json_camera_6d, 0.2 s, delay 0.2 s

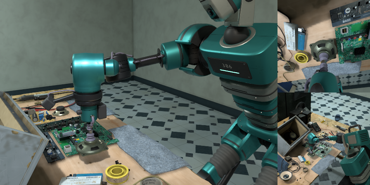R -123 119 605, 0 96 27, -52 -23 82, 0. Camera 1040, -1 -96 -27
{"arm": {"position": [-0.123, 0.119, 0.605], "rotation": [-0.855, 0.137, -0.501, -0.519, -0.228, 0.824], "gripper": 0.000}}

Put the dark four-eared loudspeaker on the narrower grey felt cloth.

{"arm": {"position": [-0.042, 0.103, 0.656], "rotation": [-0.854, 0.144, -0.499, -0.519, -0.227, 0.824], "gripper": 0.000}}
